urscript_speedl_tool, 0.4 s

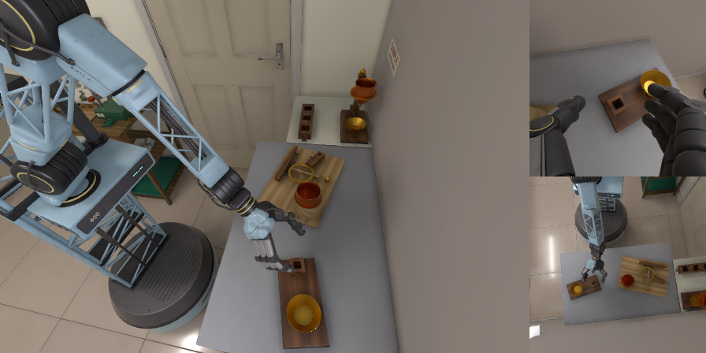R 15 693 301, 60 72 -36, -49 -3 -87, 102, tips 0 -68 176, 30 58 178, 0 57 178, -30 58 178. Base. Camera 846, -7 76 64, 100 9 0

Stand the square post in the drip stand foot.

speedl(in_tool([-0.023, -0.181, -0.100, 0.43, -0.24, -0.52]), a=5)
rq_move(137)
set_thumb([0.000, 0.029, 0.001])
set_index([0.000, -0.036, 0.000])
set_middle([0.000, -0.037, 0.000])
set_ring([0.000, -0.036, 0.000])
set_base([0.000, 0.000, 0.000])
